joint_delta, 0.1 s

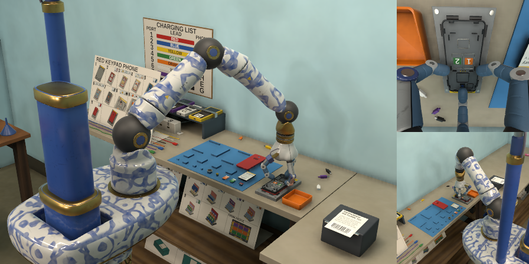R joints 12 47 -24 92 25 46 -109, 518 -249 24, 1 0 -100, 48 88 1, 49, tips 0 -33 134, 28 17 134, -27 16 133. Torso joints 512. Base. Camera -786 -1014 838, 69 61 -39, 66 -75 0

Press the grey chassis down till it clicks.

R501502501500501498499501t500500500i500500500m499501500 B500500500
